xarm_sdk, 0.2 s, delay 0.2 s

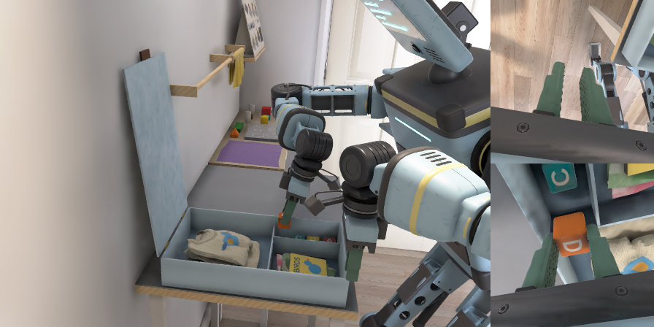R 419 -73 99, 25 -7 -97, 27 96 0, 31. L 375 269 179, 0 0 -100, -27 -96 0, 18. Base. Camera 663 890 648, -13 -92 -38, -99 12 4
right.set_servo_cartesian([419.0, -72.9, 99.3, 179.9, 14.8, 164.5])
right.set_gripper_position(239)
left.set_servo_cartesian([375.4, 269.4, 178.9, -179.9, 0.0, -15.6])
left.set_gripper_position(140)
base.move(0.0, 0.0, 0.0)

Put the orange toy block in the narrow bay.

right.set_servo_cartesian([419.1, -72.7, 95.2, 179.9, 14.8, 164.5])
right.set_gripper_position(164)
left.set_servo_cartesian([375.3, 269.7, 178.9, -179.9, -0.1, -15.6])
base.move(-0.1, -0.2, 0.0)
